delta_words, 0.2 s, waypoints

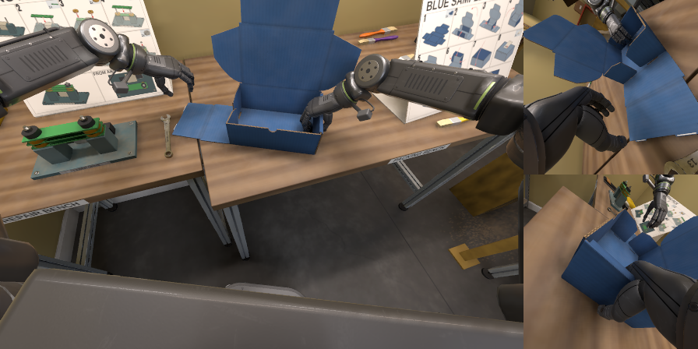R 149 447 437, 1 100 1, -98 1 21, 22, tips 13 20 105, 17 55 105, 3 53 105, -11 52 103, -24 56 92. L -231 380 524, 5 95 30, -95 13 -27, 44, tips 13 -11 104, 18 -67 105, 4 -68 105, -10 -68 102, -23 -70 92. Base. Head 6 57. Camera 465, 0 84 54, 100 0 0

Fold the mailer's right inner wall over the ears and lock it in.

R right 10 up 6 tipnear 1 close 4t500501500i500496500m500495500r500494500l501494500 L right 0 close 1t500500500i500501500m500501500r500500500l500500500 B500500500
